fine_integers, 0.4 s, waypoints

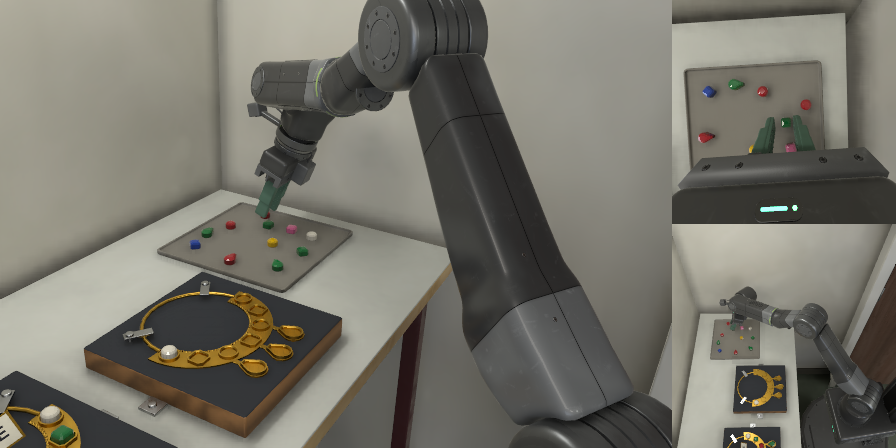R 596 -473 847, 37 -3 -93, -8 -100 0, 25. Base. Camera 150 451 1286, 30 -86 -42, -94 -35 5
59632,-47297,84683,30720,-1230,5886,2530,0,0,0

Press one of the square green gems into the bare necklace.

59718,-47678,84294,30673,-1254,5914,2530,-41,27,1
